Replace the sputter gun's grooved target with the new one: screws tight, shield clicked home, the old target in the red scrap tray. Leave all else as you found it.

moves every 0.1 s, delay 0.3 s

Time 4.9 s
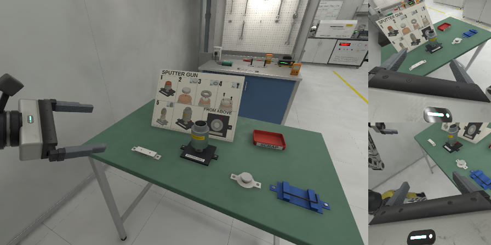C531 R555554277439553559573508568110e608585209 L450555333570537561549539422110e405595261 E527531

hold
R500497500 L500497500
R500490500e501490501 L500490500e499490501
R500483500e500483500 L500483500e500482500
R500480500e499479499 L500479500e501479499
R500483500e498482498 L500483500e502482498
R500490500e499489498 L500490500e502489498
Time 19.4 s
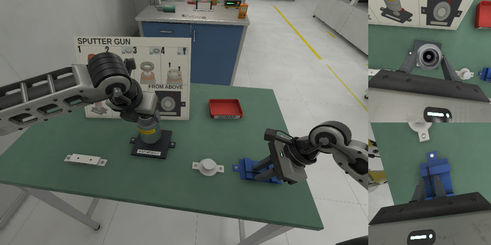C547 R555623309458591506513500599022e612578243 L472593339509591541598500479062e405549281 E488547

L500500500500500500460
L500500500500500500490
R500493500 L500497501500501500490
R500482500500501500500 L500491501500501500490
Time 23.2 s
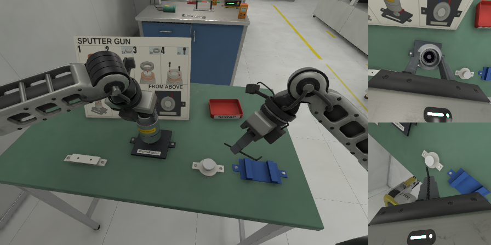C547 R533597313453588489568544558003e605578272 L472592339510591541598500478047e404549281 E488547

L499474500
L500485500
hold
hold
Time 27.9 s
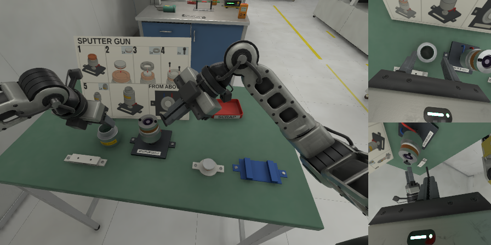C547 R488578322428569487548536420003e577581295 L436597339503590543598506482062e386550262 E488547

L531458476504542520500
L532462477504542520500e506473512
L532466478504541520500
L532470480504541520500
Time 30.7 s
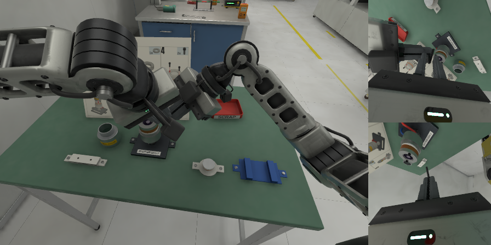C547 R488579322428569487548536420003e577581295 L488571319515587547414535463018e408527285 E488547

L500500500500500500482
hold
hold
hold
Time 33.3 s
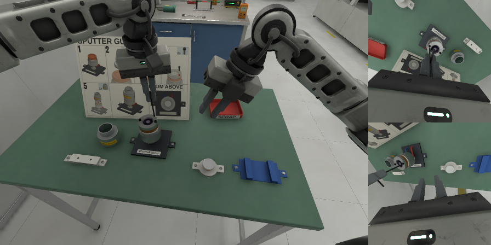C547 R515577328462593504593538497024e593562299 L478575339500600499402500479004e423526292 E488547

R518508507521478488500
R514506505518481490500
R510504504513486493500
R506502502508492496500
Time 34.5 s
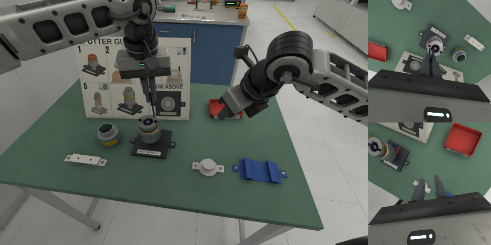C547 R528583332477591536583499555024e605557292 L478576339500600500401500490004e423526292 E488547

L500507500
L500504500500501500500
hold
hold
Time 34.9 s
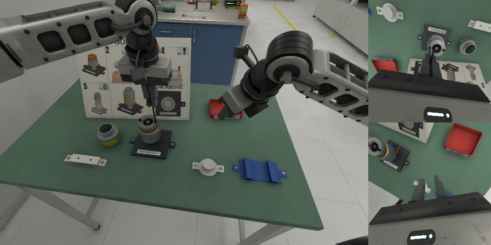C547 R528583332477591535583500555024e605557292 L478580339500600501402500518004e423528292 E488547

hold
L500500500500475500500
L500500500500451500500
L500500500500441500500
L500500500500441500500
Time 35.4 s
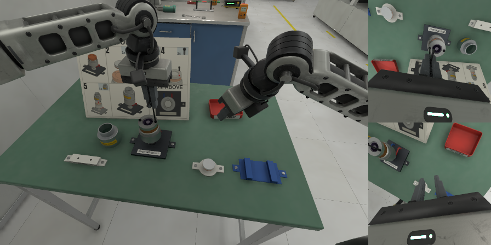C547 R528583332477591535583500555024e605557292 L478580339500600501402500518004e423529292 E488547

L500500500500441500500
L500500500500440500500
L500500500501440500500
L500500500501441500500
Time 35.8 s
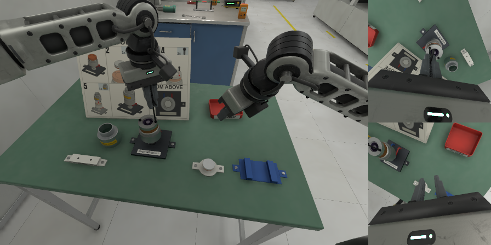C547 R528583332477591535583500555024e605557292 L478580339499600501418500443004e423528292 E488547

L500500500501441499500
L500500500500440499500
L500500500500440500500e501495500
L500500500500441500500
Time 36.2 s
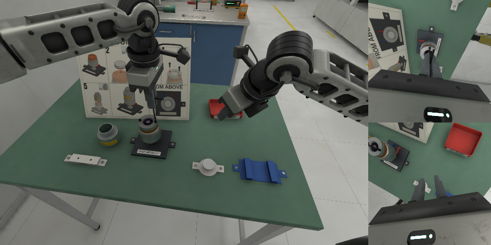C547 R528583332477591535583500555024e605557292 L478580339499600500492500400004e424528292 E488547

L500500500501441500500
L500500500501440500500
L500500501500440500500
L500500501500440500500
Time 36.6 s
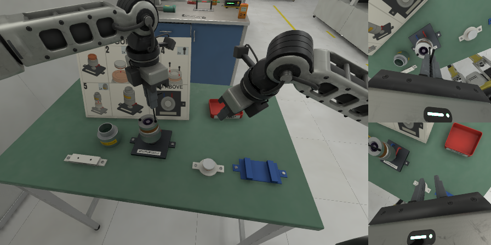C547 R528582332477591535583500555024e605557292 L478580339499600499572500430004e424527292 E488547

L501500501500441500500
L500500500501441500500
L500500501501440500500
L500500501500440500500
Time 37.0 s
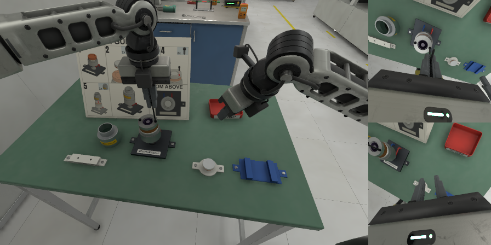C547 R528582332477591536583500555024e605557292 L478580339500600499599500512004e423526292 E488547

L500500501500441500500
L500500501500441500500
L500500500500440500500
L500499500500445500500
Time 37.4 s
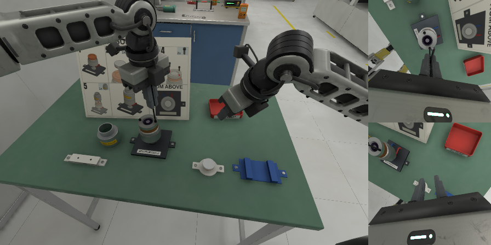C547 R528582332477591536583500555024e605557292 L478580339501600499554500584004e423526292 E488547

L500497500500472500500
L500494500500503500500
L500494500500531500500
L500498500500550501500
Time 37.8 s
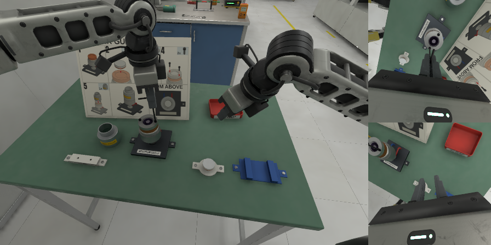C547 R528582332477591535583500555024e605557292 L478580339501600500472500596004e423525292 E488547

L500501500500558501500
L500501500500559500500
L500500500500559500500
L500500500500559500500
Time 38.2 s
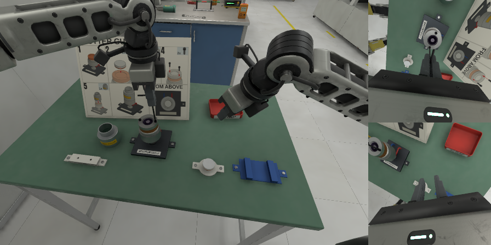C547 R528582332477591535583500555024e605557292 L478578339501600500507500600004e423524292 E488547

L500500499500559500500
L500500500500559500500
L500500500500560500500
L500500500500560500500
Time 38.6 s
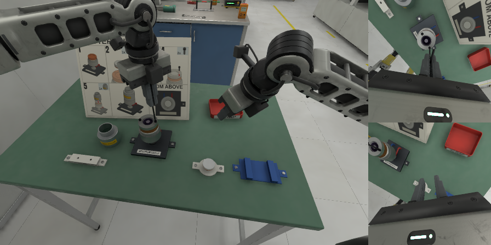C547 R528582332477591535583500555024e605557292 L478578339500600499581500558004e423525292 E488547

L500500500500559500500
L500500500500559500500
L500500500500559500500
L500500500500559500500
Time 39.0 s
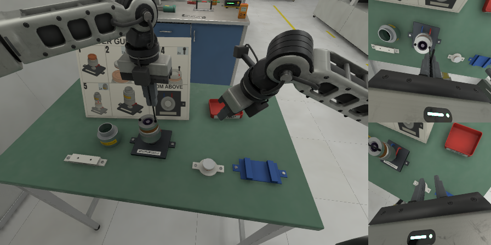C547 R528582332477591535583500555024e605557292 L478578339500600499597500474004e424526292 E488547

L499500500500559500500
L500500500500560500500
L500500500500560500500
L500500500500559500500
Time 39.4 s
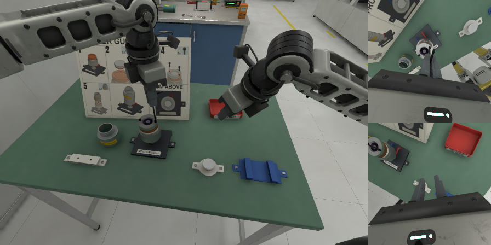C547 R528582332477591535583500555024e605557292 L478578339499600500542500409004e424527292 E488547

L500500501500559500500
L500500501500559501500
L500500500500559501500
L500500500500559500500
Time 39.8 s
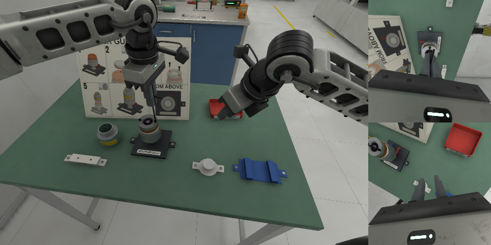C547 R528582332477591535583500555024e605557292 L478578339500600501457500410004e423527292 E488547

L500500500500559500500
L500500500500556500500
L501503500500535500500
L500505500500513500500
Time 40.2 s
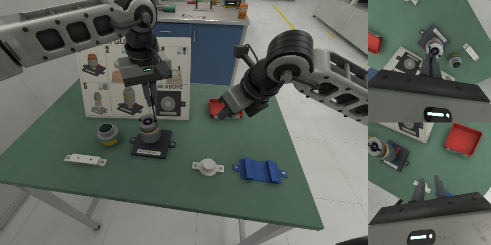C547 R528582332477591535583500555024e605557292 L478578339500600501403500475004e423528292 E488547

L500504500
hold
hold
hold
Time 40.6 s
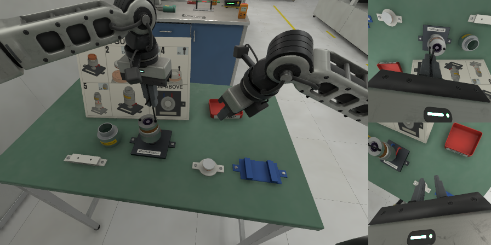C547 R528582332477591535583500555024e605557292 L478579339501600501404500528004e422529292 E488547

L500500500500475500500
L500500500500450500500
L500500500500440500500
L500500500500439500500
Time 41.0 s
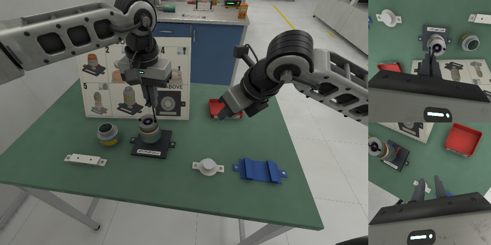C547 R528582332477591535583500555024e605557292 L478580339501600501404500528004e422529292 E488547

L500500500500439500500
L500500500500440500500
L500500500500440500500
L500500500500439500500
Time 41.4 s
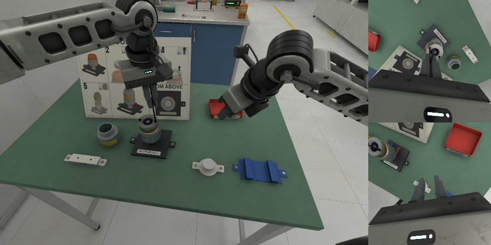C547 R528582332477591535583500555024e605557292 L478580339500600501408500460004e423529292 E488547

L500500500501439500500
L500500500501439500500e500497500
L500500500501440499500
L500500500500440499500
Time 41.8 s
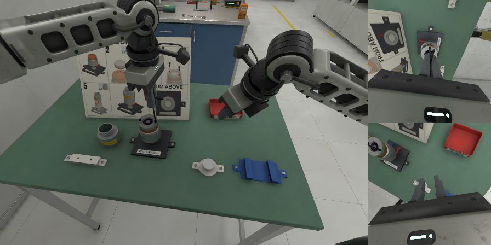C547 R528582332477591535583500555024e605557292 L478580339499600500485500401004e424528292 E488547

L500500500500439500500
L501500500500439500500
L501500500500439500500
L500500501500439500500
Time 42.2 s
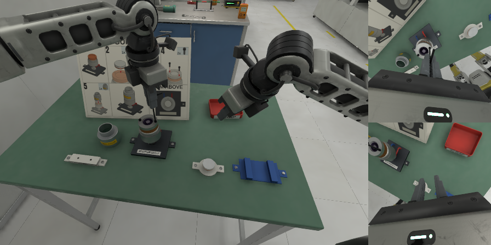C547 R528582332477591535583500555024e605557292 L478580339500600499568500426004e423528292 E488547

L500500501500440500500
L500500500501440500500
L500500500501439500500
L500500501500439500500
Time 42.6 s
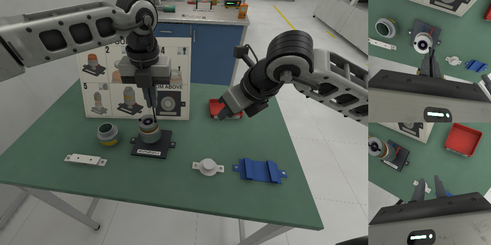C547 R528583332477591535583500555024e605557292 L478580339500600498600500508004e424527292 E488547

L500500501500439500500e499494499
L500500501500439501500
L500500501500440500500
L500499501500445500500
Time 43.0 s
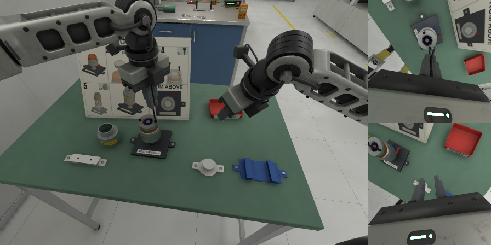C547 R528582332477591535583500555024e605557292 L478580339501600499556500583004e423527292 E488547

L500497500501471500500
L500495500501502500500
L500494500500531500500
L500498500500550501500
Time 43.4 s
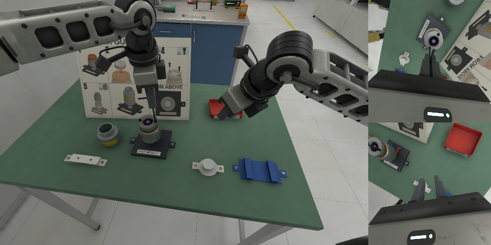C547 R528583332477591535583500555024e605557292 L478580339501600499473501596004e423525292 E488547

L500501500500558501500
L500501499500559500500
L500500499500559500500
L500500500500559500500
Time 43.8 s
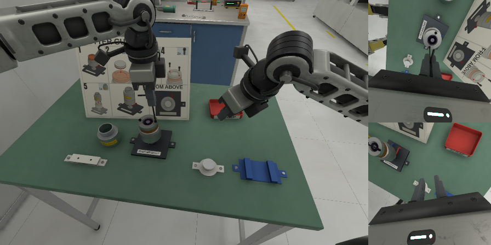C547 R528583332477591535583500555024e605557292 L478578339501600500496500600004e423525292 E488547

L500500500500559500500
L500500500500559500500
L500500500500560500500
L500500500500560500500
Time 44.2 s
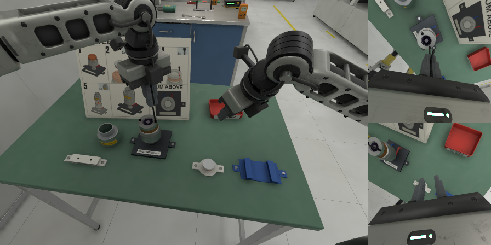C547 R528583332477591535583500555024e605557292 L478579339501600499581500558004e423526292 E488547

L500500500500559500500
L500500500500559500500
L500500500500559500500
L500500500500559500500
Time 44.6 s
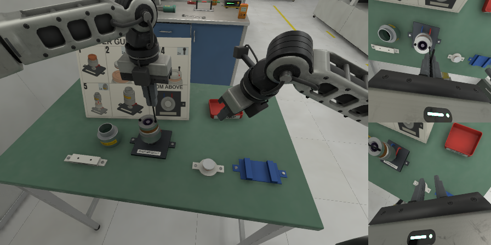C547 R528583332477591535583500555024e605557292 L478579339500600499597500474004e423527292 E488547

L500500500500559500500
L499500500500560500500
L499500500500560500500
L500500501500559500500
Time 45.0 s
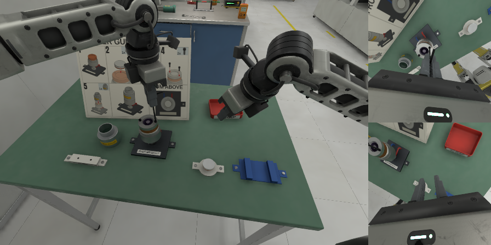C547 R528583332477591535583500555024e605557292 L478579339499600500542500409004e424527292 E488547

L501500501500559500500
L501500500500559500500
L500500500500559500500
L500500500500559500500
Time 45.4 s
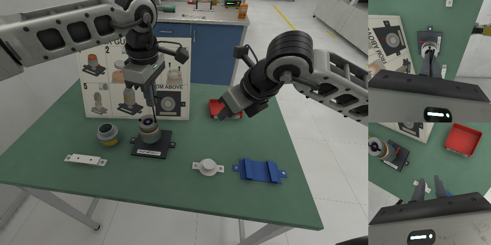C547 R528583332477591535583500555024e605557292 L478579339499600500467500406004e423528292 E488547

L500500500500559500500
L500500500500556501500
L500502500500535501500
L500505500500513500500
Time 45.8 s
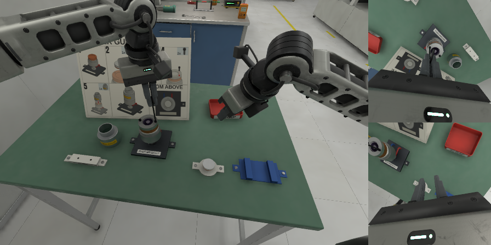C547 R528583332477591535583500555024e605557292 L478579339500600501403500475004e423528292 E488547

hold
L500502500
hold
hold
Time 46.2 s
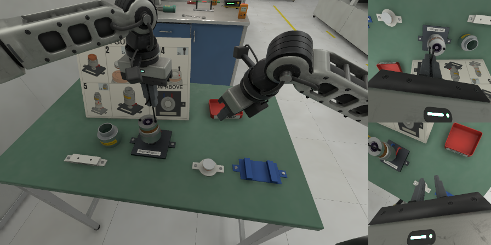C547 R528583332477591535583500555024e605557292 L478580339500600501404500528004e423529292 E488547

L500500500500475500500
L500500500500450500500
L500500500500440500500
L500500500500440500500
L500500500500440500500
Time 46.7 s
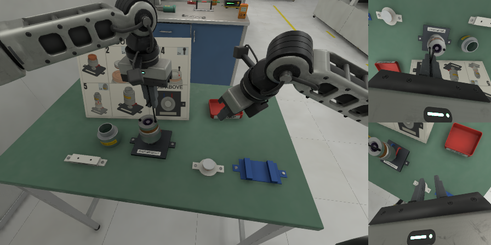C547 R528583332477591535583500555024e605557292 L478580339500600501401500514004e423529292 E488547

L500500500500439500500
L500500500501439500500
L500500500501439500500
L500500500501439499500
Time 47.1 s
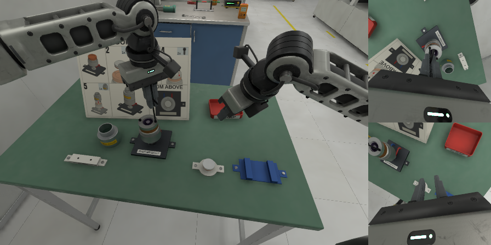C547 R528583332477591535583500555024e605557292 L478580339499600500426500432004e423529292 E488547

L500500500500439499500
L500500500500440500500
L501500500500440500500
L501500500501439500500
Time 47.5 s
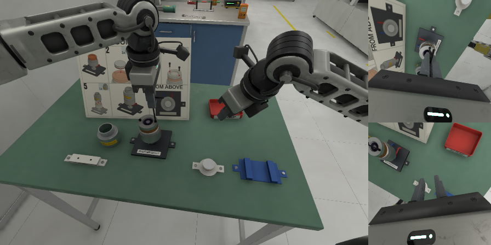C547 R528583332477591535583500555024e605557292 L478580339499600500508500400004e423529292 E488547

L500500500501439500500
L500500501500439500500
L500500501500439499500e498496499
L500500500501440500500
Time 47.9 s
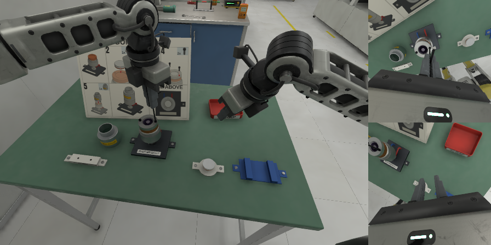C547 R528583332477591535583500555024e605557292 L478580339499600499583500444004e424529292 E488547

L500500500501440500500
L500500501500439500500
L500500501500439500500
L500500501500439501500
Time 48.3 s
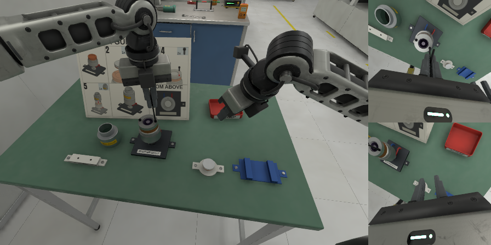C547 R528583332477591535583500555024e605557292 L478580339500600499596500530004e423527292 E488547

L500500501500439501500
L500500501501440500500
L500499500501445500500
L500497500500471500500
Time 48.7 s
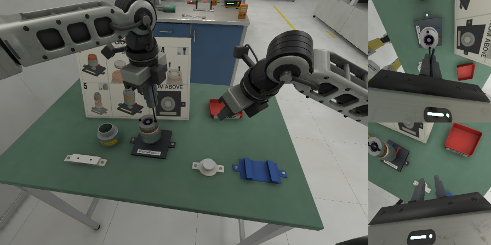C547 R528583332477591535583500555024e605557292 L478580339501600499536500593004e423527292 E488547

L500494500500502500500
L500494500500531500500
R500500500 L500498500500550500500
L500501500500558500500
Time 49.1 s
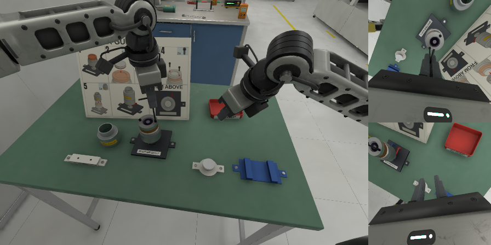C547 R528583332477591535583500555024e605557292 L478580339501600500467500594004e423526292 E488547

L500501500500559500500
L500500499500559500500
L500500499500559500500
L500500500500560500500
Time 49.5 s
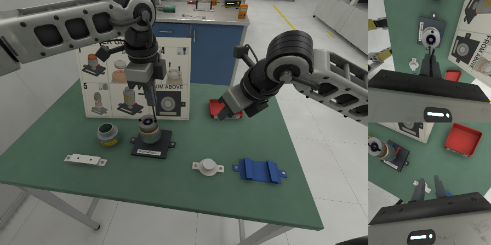C547 R528583332477591535583500555024e605557292 L478578339501600499529500596004e423526292 E488547

L500500500500560500500
L500500500500559500500
L500500500500559500500
L500500500500559500500
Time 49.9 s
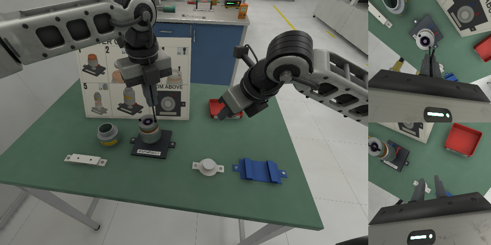C547 R528583332477591535583500555024e605557292 L478578339500600499592500539004e423527292 E488547

L499500500500559500500
L499500500500559500500
L499500501500559500500
L500500501500559500500
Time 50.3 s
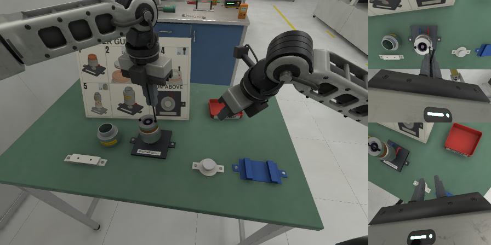C547 R528583332477591535583500555024e605557292 L478578339500600499593500464004e424527292 E488547

L501500500500560500500
L501500500500560500500
L500500500500559500500
L500500500500559500500
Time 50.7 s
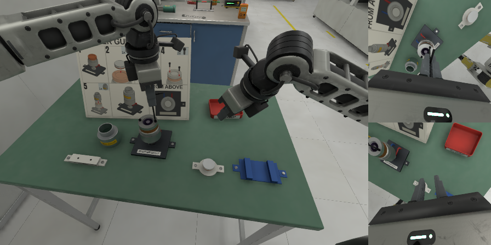C547 R528583332477591535583500555024e605557292 L478578339499600500522500402004e424528292 E488547

L500500500500559500500
L500500500500559500500
L500500500500559500500
L500500500500560500500
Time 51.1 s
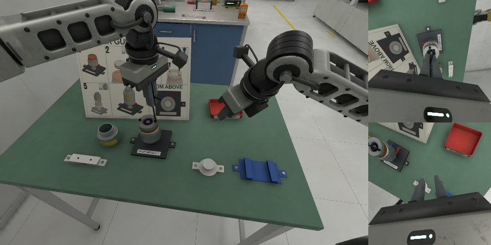C547 R528583332477591535583500555024e605557292 L478578339499600501448500415004e423528292 E488547

L500500500500556501500
L500503500500535501500
L500505500
L500504500
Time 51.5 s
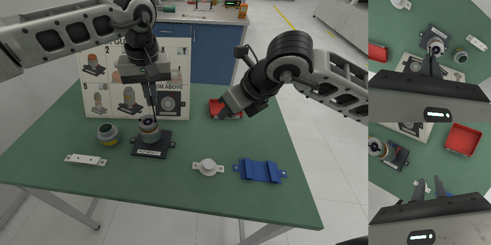C547 R528583332477591535583500555024e605557292 L478578339501600501400501497004e423528292 E488547

L500502500500500500500
hold
hold
L500500500500475500500
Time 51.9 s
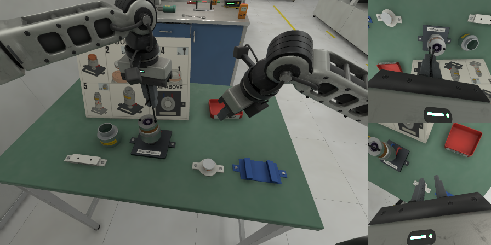C547 R528583332477591535583500555024e605557292 L478580339500600501404500528004e423529292 E488547

L500500500500450500500
L500500500500440500500
L500500500500440500500
L500500500500440499500
